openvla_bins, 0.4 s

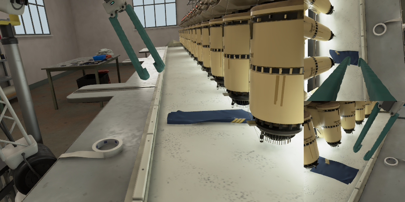R -1 -124 871, 48 86 16, -84 41 36, 43. Camera 352, -8 -95 -30

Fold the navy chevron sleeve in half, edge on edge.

120 116 125 127 128 129 120
